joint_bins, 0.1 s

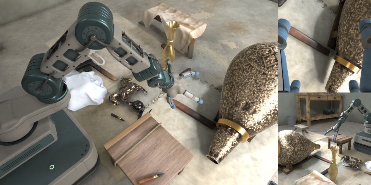R joints 9 30 40 109 -18 -8 57, 703 -277 293, 66 -14 -73, -8 -99 12, 160, tips 0 -93 158, 93 0 158, 0 94 158, -93 0 158. Torso joints 21. Camera 143 -580 1008, 43 47 -77, 74 -68 0

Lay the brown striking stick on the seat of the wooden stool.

125 125 142 117 127 117 136 255 128 128 128 128 128 128 128 128 128 128 128 128 128
